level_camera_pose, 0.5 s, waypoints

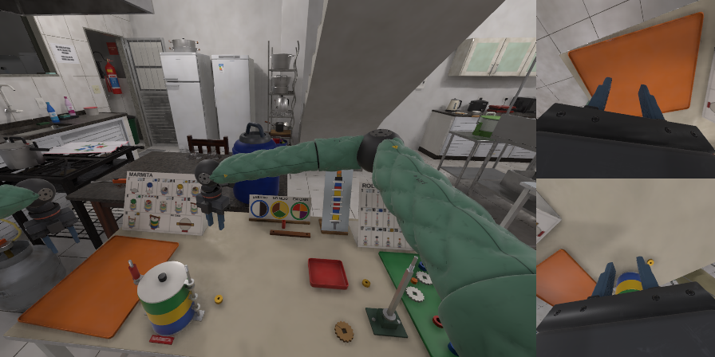R -188 488 583, 0 100 -1, 91 0 -42, 38. L -704 530 523, 0 100 -1, 59 0 81, 48. Base. Camera 711, 0 46 89, 100 -1 0
R453622396500600499591500458038 L324632381500600499559500581048 B500500500

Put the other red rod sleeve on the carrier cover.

R487638427500600500582500442038
